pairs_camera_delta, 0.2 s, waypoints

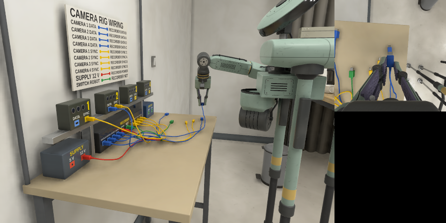R 202 -56 1353, 5 87 49, 98 5 -20, 17. Base. Camera 381, 0 -97 -23

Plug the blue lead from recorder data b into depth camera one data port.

position x=-32 y=-23 z=-34 rotation rx=+0.1 ry=-6.3 rz=-1.5 grip=-17
